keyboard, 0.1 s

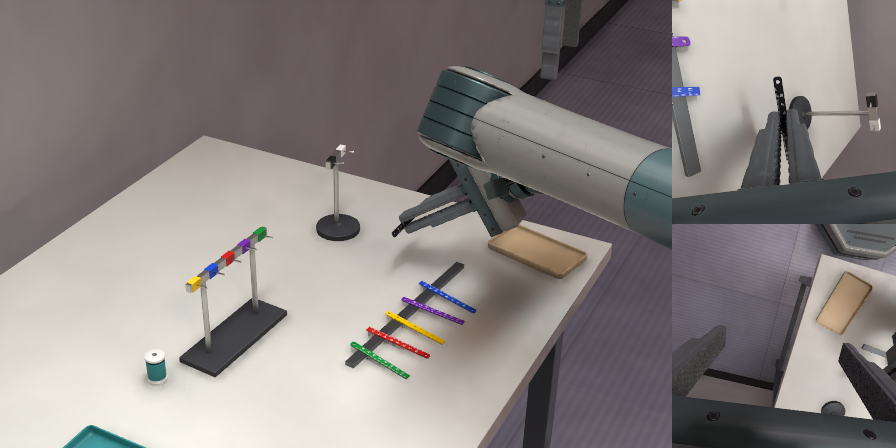R 340 691 1621, 0 100 0, -39 0 -92, 128. L 104 888 1454, -76 57 31, -48 -82 33, 8. Camera 969, -1 52 85, 100 1 0

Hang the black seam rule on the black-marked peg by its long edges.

L> a7 w7 k5 e3 j4 x8
